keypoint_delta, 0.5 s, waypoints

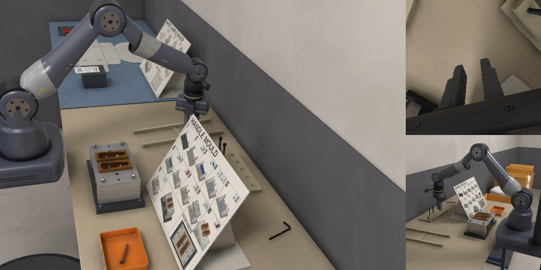R 14 762 1381, 0 100 0, 97 0 -24, 22. Base. Camera 899, 4 49 87, 100 -7 0

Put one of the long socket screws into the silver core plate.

R603502486499500489501500516 B500500500
